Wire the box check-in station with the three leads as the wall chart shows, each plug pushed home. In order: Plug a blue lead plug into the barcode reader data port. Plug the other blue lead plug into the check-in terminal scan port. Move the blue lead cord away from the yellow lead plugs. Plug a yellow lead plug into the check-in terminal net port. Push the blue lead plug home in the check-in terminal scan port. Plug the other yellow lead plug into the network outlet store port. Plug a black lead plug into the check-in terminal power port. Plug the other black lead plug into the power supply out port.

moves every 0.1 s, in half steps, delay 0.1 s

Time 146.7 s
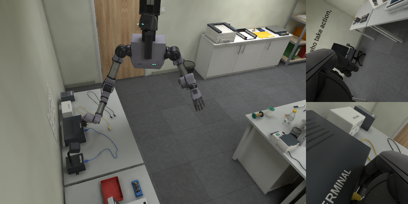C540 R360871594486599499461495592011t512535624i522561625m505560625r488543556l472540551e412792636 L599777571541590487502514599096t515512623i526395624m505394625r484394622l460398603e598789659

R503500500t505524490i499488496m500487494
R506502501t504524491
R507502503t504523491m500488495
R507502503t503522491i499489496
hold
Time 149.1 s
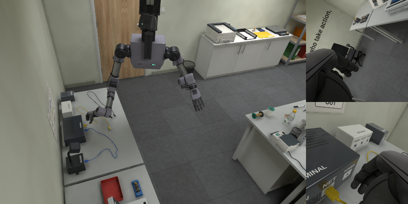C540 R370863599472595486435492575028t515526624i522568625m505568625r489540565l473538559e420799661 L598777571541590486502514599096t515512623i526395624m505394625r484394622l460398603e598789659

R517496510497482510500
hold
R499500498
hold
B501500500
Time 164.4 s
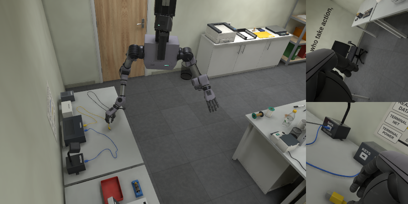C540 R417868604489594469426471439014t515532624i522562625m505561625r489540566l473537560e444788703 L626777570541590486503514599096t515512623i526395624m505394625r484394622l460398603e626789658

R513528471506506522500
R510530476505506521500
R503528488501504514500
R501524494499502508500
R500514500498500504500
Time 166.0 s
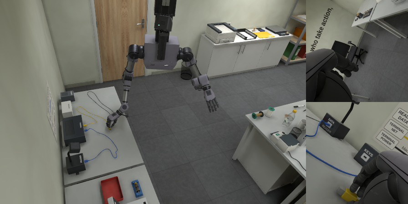C540 R418878598470591472430459442014t515532624i522562625m505561625r489540566l473537560e453795691 L626777570541590486503514599096t515512623i526395624m505394625r484394622l460398603e626789658

hold
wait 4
R499502498
R498502497
R496502495
R495502494
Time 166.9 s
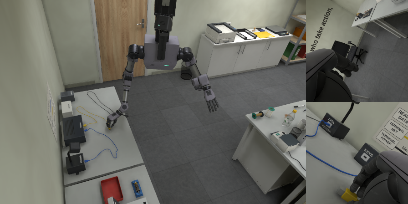C540 R418878598470591472430459442014t515532624i522562625m505561625r489540566l473537560e453795691 L626777570541590486503514599096t515512623i526395624m505394625r484394622l460398603e626789658

R494502495
R493502493500500497500
R494502495502500496500
R496502495
hold
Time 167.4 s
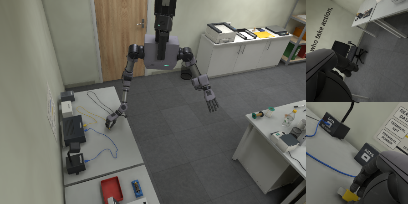C540 R416878597471592472429460441015t515532624i522562625m505562625r489540566l473537560e452796689 L626777570541590486503514599096t515512623i526395624m505394625r484394622l460398603e626789659

hold
hold
R496502498500500497500
R492504496502498496500
R491504494506498491500i500499500m500499500
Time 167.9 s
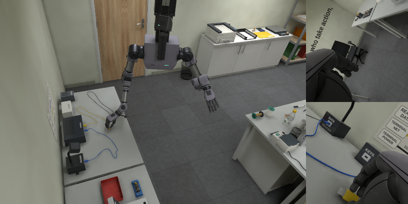C540 R416878596472592473429461441015t515532624i522562625m505562625r489540566l473537560e451796689 L626777570541590486503514599096t515512623i526395624m505394625r484394622l460398603e626789658

R492504496508500484500
R492504496511500477500
R490504497513498473500
R490504497513498473500m500498500
R493504497511498475500
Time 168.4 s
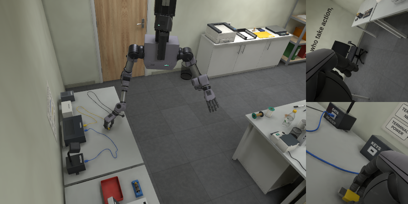C540 R414879595487597480425477438015t515532625i522562626m505562626r489540566l473537560e449795688 L626777570541590486503514599096t515512623i526395624m505394625r484394622l460398603e626789658

R495504496507498475500
R496504498505500476500
hold
R500500500502500496500t500502499m500499499
Ri500499500
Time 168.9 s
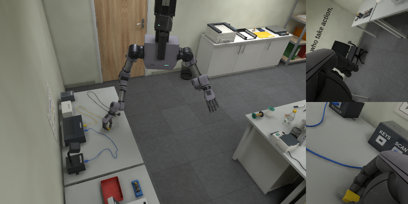C540 R413880595507599485423496436015t515531625i522562625m505561626r489540566l473537560e445794687 L626777570541590486503514599096t515512623i526395624m505394625r484394622l460398603e626789659

Rt500506499i500497500m500497499
R500502500t501515496i499493498m500493497r500500498l500501498
Rt502523492i499489496m500489495r500500497l500500497
Rt503526490i499487495m500487494r500500497
Rr500500497l500500498
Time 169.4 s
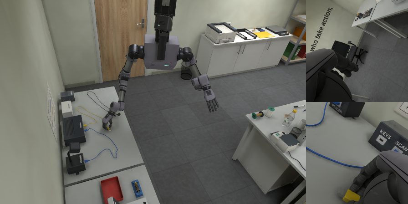C540 R413880595507599486423497436012t515533624i522560625m505560625r489540565l473538558e445794687 L626777570541590486503514599096t515512623i526395624m505394625r484394622l460398603e626789658

Rr500500497l500500498
Rm500488495r500500497l500500498
Rr500500497l500500498
hold
R500498500r500501497l500501498
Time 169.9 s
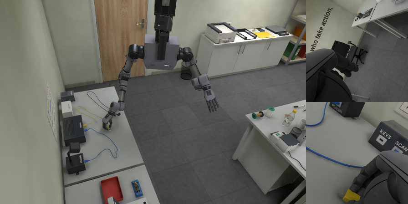C540 R413880595507599486423497436011t515533624i522560625m505560625r489540560l473537555e445794687 L626777570541590486503514599096t515512623i526395624m505394625r484394622l460398603e626789658

R497480502500504500500
R495460506497508500500
R486448515494518502500r500501499l500501499
R479446522492528503500
R479452525492534503500
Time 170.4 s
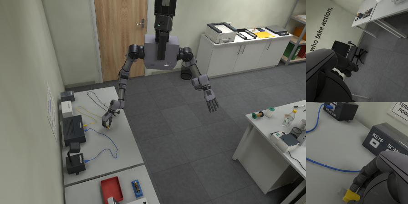C540 R412873596506598484419495441011t515533624i522560625m505560625r488542557l473538552e442792692 L626777570541590486503514599096t515512623i526395624m505394625r484394622l460398603e626789658

R477456526491536504500r500501499l500501499
R477458526491536504500
R474462529491536504500
R472468533494536505500
R467472536494534505500
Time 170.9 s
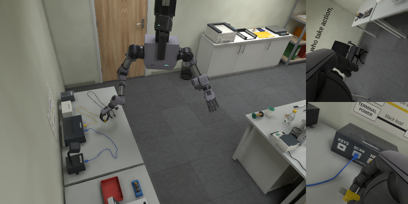C540 R405861603496597475405489471011t515533624i522560625m505560625r488543556l472540551e440788699 L626777570541590486503514599096t515512623i526395624m505394625r484394622l460398603e626789659

R462478543492534503500
R457482546491536504500
R456486549491536504500
R458486548492534503500
R456486549494534505500
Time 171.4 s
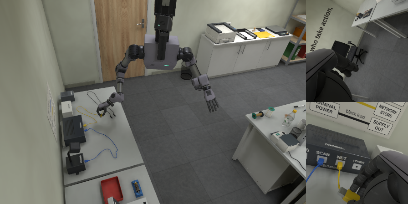C540 R395855614484594471401485503011t515533624i522560625m505560625r488543556l472540551e434783703 L626777570541590486503514599096t515512623i526395624m505394625r484394622l460398603e626789659

R455486547494534505500
R457488546492534503500
R462488540492530503500
R477492526497520502500
R493498510
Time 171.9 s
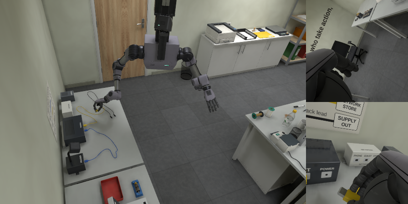C540 R383851626473592470407483533011t515533624i522560625m505560625r488543556l472540551e427777706 L626777570540590486503514599096t515512623i526395624m505394625r484394622l460398603e626789659

hold
R500500500501500502500
hold
hold
B500499499
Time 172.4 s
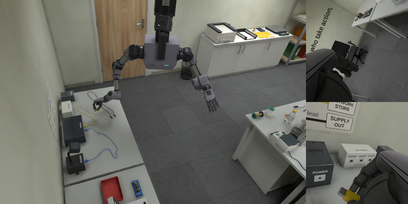C540 R382851628471591471408483536011t515533624i522560625m505560625r488543556l472540551e426777705 L626777570541590486503514599096t515512623i526395624m505394625r484394622l460398603e626789658

B499492493
R499500498 B498478481
B497462468
B496450457
B494444452
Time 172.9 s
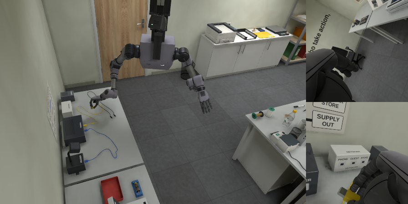C540 R369851638469591473411482542011t515533624i522560625m505560625r488543556l472540551e420777711 L608777564540590484509514599096t515512623i526395624m505394625r484394622l460398603e617789654

B494442449
B494446452
B496456461
B497468472
B499484486
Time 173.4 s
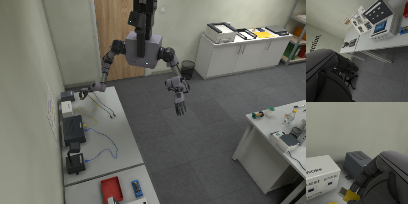C540 R337851668465591479419482556011t515534624i522560625m505560625r488543556l472540551e400777732 L561777556537590477525514596096t515512623i526395624m505394625r484394622l460398603e584789643

hold
hold
hold
hold
hold
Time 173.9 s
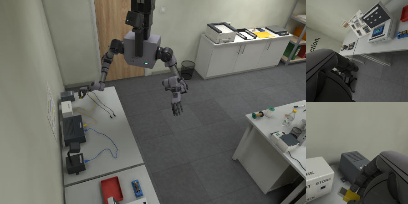C540 R336851671465591479420483557011t515534624i522560625m505560625r488543556l472540551e397777735 L558777555536590477527514595096t515512623i526395624m505394625r484394622l460398603e579789641

hold
R492522496499504498500
R485542493499508498500
R482554489496510498500
R483554490498512497500
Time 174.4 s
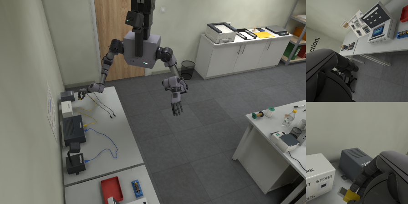C540 R334857670465592480422484560011t515534624i522560625m505560625r488543556l472540551e398780732 L558777555536590477527514595096t515512623i526395624m505394625r484394622l460398603e579789641

R483548493498510497500
R488538494499508498500
R493520497
hold
hold
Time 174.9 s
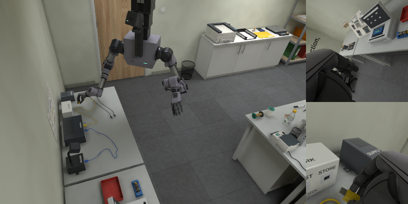C540 R330866668465592481426486566011t515534624i522560625m505560625r488543556l472540551e400787723 L558777555536590477527514595096t515512623i526395624m505394625r484394622l460398603e579789641

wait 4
R502500499
hold
hold
hold
R490504497500512493500
R483508493502526486500
R479508488503530483500
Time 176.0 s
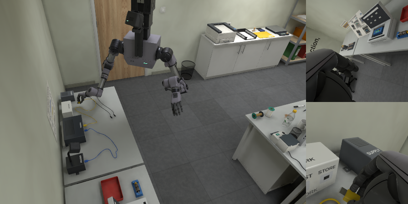C540 R330867668466592482428487568011t515534624i522560625m505560625r488543556l472540551e400787722 L558777555536590477527514595096t515512623i526395624m505394625r484394622l460398603e579789641

R480508490504532482500
R481510494504532482500
R481510491504530482500t504525490i499487495m500489495
R479510491505530484500
R476508490504530485500
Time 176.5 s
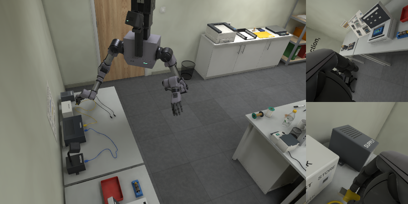C540 R325869666478597492448495585011t515534624i522560625m505560625r488543556l472540551e393790708 L558777555536590477527514595096t515512623i526395624m505394625r484394622l460398603e579789641

R475508489502520489500
R475504489501510494500
R484504495
hold
hold
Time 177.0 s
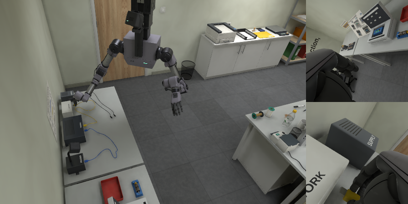C540 R319871664485599497462497592011t515534624i522560625m505560625r488543556l472540551e387790696 L558777555536590477527514595096t515512623i526395624m505394625r484394622l460398603e579789641

hold
R496500498500500497500t504522492m500490496
R490498497502500496500t503521492i499488495m500491496
R488498497502498496500t503520493i499489496
R492500499t502519493m500492497
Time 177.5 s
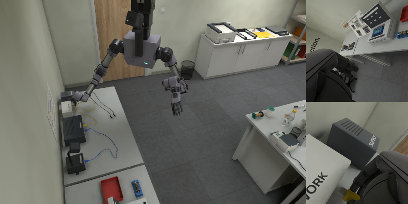C540 R319871664486599498462497592011t516533624i522560625m505559625r488543556l472540551e387790695 L558777555536590477527514595096t515512623i526395624m505394625r484394622l460398603e579789641

R493500497t502518494i499490496
R494500495
R494498495t502517494
R493500497
Ri499490497
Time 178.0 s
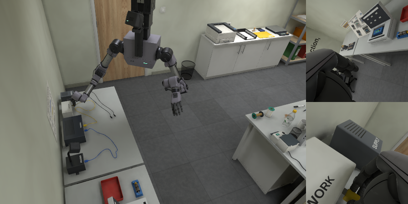C540 R317871663488599498461497592012t516533624i522561625m505560625r488543556l472540551e386790693 L558777555536590477527514595096t515512623i526395624m505394625r484394622l460398603e579789641

hold
Rm500493497
hold
Rt503520493i499488496m500491496
R495498496t504531486i499483493m500485493r500500501
Rt505534484i498481492m500484492
R491498494t505535484m500483492
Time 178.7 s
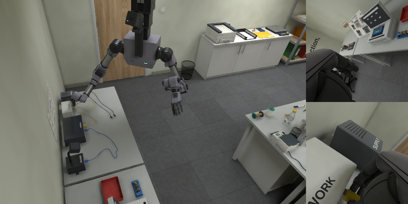C540 R316871663488599498461497592011t515534624i522560625m505560625r488543556l472540551e385790692 L558777555536590477527514595096t515512623i526395624m505394625r484394622l460398603e579789641

R485498493i498481492r500500499
R483496490
R483494490
R481492487
R477492485
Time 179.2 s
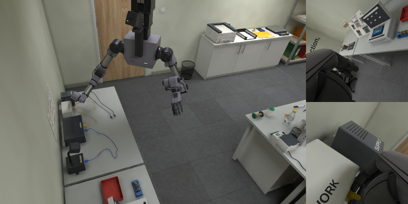C540 R315871663488599499461497592011t514534624i522560625m505560626r488543555l472540551e385789690 L558777555536590477527514595096t515512623i526395624m505394625r484394622l460398603e579789641

R475490483
R471490481
R473490483t506535483i499482493m500482490
R469490481
hold
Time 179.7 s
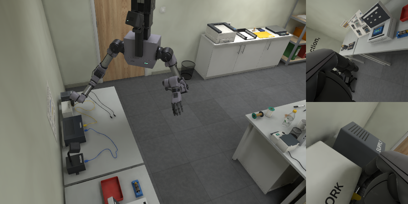C540 R314871662489599499462496592011t513534624i522560625m505560626r488543555l472540551e384789688 L559777556536590477527514595096t515512623i526395624m505394625r484394622l460398603e579789641

hold
hold
R482492489t507531486i499484494m500484492
R494496495t506529488i499486495m500485493
R500498497t506527488m500486493
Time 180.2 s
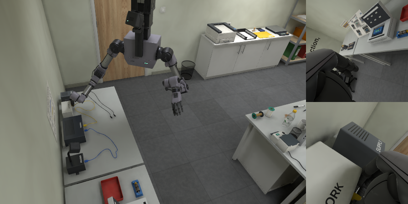C540 R314871662488599499462497593011t513534624i522560625m505560625r488543555l472540551e384789688 L558777556536590477527514595096t515512623i526395624m505394625r484394622l460398603e579789641

R504500499498498501500t505526489i499487495
R506502501t504525490m500487494
R507502503t503524490i499487495
R507502503m500488494
Rt502523491i499488496
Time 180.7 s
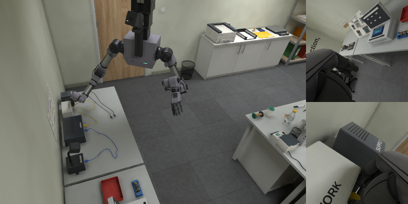C540 R314871662487599498461497592011t515534624i522561625m505560626r488543555l472540551e385789691 L558777555536590477527514595096t515512623i526395624m505394625r484394622l460398603e579789641

hold
Rt501523491
R507502503t501517494i499491497m500491496
R506502501t500506498i500497499m500497499
Rt500499500i500501500m500501500
R503500500
Rt500499500
Ri500501500m500501500
R500498500t500497500i500503500m500503500
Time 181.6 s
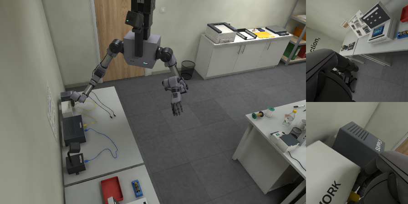C540 R314871662487599498461497592016t515532624i522563626m505562626r488543555l472540551e385789691 L558777555536590477527514595096t515512623i526395624m505394625r484394622l460398603e579789641

R503486500t500493500i501506500m500506500r500499503l500499502
R508474504501498502500r500497506l500499504
R515470511499488506500t500496500r500498507l500499504
R525474514495478511500r500499506l500499505
R530482518495472514500r500500504l500499504
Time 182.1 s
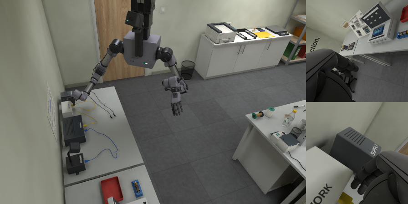C540 R317866663485599497456496590028t515525624i522569626m505568626r489540562l473539555e385788697 L558777555536590477527514595096t515512623i526395624m505394625r484394622l460398603e579789641

R531490515495472516500m500500499r500500503l500499503
R529492513495470516500
R528492514495470516500l500500501
R527492517495470516500
R526494516495474514500
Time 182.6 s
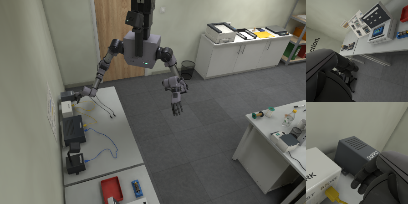C540 R324863667473595487435492575029t515525624i522569626m505568625r489540566l473538559e391786717 L558777555536590477527514595096t515512623i526395624m505394625r484394622l460398603e579789641

R519496509496482508500
R507498503
hold
hold
hold
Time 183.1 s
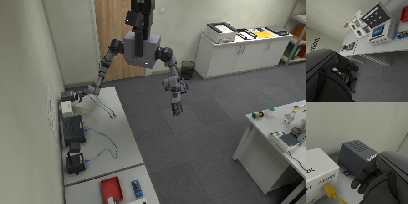C540 R327862668470593482428490568029t515525624i522569626m505568625r489540566l473538559e394783724 L558777555536590477527514595096t515512623i526395624m505394625r484394622l460398603e579789641

Rt500496501i500505501m500497498
Rt500485502i501517502m500484486
Rt500473501i502528501m500477469
Rt501470498i503526498m500482459
Rt501477496i502518496m500492467
Rm500498484
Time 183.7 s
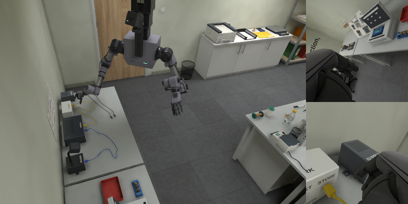C540 R327862668470593482428490568056t515500626i525597627m505545593r489540566l473538559e394783724 L558777555536590477527514595096t515512623i526395624m505394625r484394622l460398603e579789641

Rm500499494
Rm500500497
hold
hold
R516496491502486503500t499507502i500502500
R531492485505470506500t500511502i500499500
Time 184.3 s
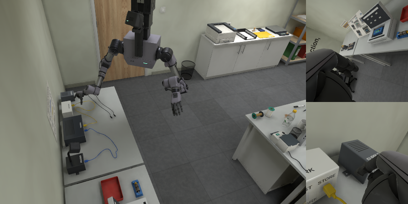C540 R327862668470593482428490568069t515487623i525600626m505543575r489540566l473538559e394783724 L558777555536590477527514595096t515512623i526395624m505394625r484394622l460398603e579789641

R539492482506464508500t500513502i500494500
R538492480506464508500t500512498i499491500
R536490479504464509500t500510493i499490498
R539490482504462509500t500509489i499490493
R540492481505464506500t500509487i499490489
